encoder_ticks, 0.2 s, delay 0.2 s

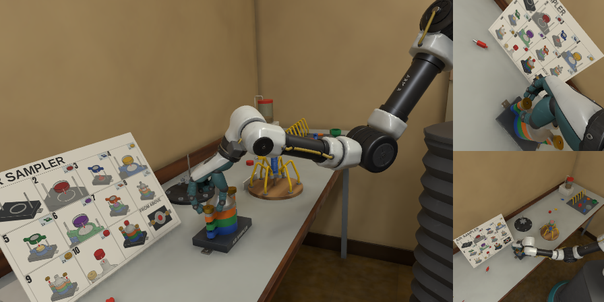R joints 28 8 81 -11 -77 29, 577 -340 110, -1 0 -100, 85 -52 -1, 31, tips 15 24 124, 24 69 125, 6 70 125, -10 41 62, -22 40 57. Torso joints 401. Base. Camera 796 371 461, -35 -90 -28, -92 38 -7
2371,2138,2972,1924,1172,2378,31,15,24,124,24,69,125,6,70,125,-10,41,62,-22,40,57,401,0,0,2048

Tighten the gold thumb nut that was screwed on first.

2387,2285,2973,2422,1177,1807,30,15,24,124,24,69,125,6,70,125,-10,41,65,-21,39,59,401,0,0,2048
